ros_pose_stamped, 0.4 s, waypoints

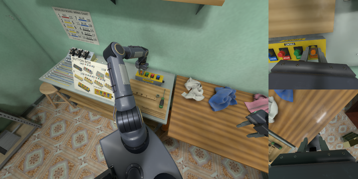R 523 -117 1036, 0 0 -100, -8 -100 0, 39. L 401 603 858, 0 0 -100, -49 87 0, 29. Base. Head 60 55. Camera 9 64 1533, 29 49 -82, 86 -50 0
right_pose: {position: {x: 0.5232, y: -0.1169, z: 1.0362}, orientation: {x: -0.999, y: 0.038, z: 0.000, w: 0.001}}
right_gripper: {position: 0.0391}
left_pose: {position: {x: 0.4007, y: 0.6035, z: 0.8580}, orientation: {x: -0.253, y: 0.967, z: 0.001, w: 0.000}}
left_gripper: {position: 0.0290}
base: {forward: 0.0000, left: 0.0000, turn_left: 0.000}
head: {pan: 1.043, tilt: 0.964}

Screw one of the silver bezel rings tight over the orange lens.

right_pose: {position: {x: 0.5234, y: -0.1169, z: 1.0364}, orientation: {x: -0.999, y: 0.038, z: 0.000, w: 0.001}}
left_pose: {position: {x: 0.4007, y: 0.6028, z: 0.8576}, orientation: {x: -0.249, y: 0.968, z: 0.001, w: -0.001}}
left_gripper: {position: 0.0440}
base: {forward: -0.0001, left: 0.0000, turn_left: 0.000}
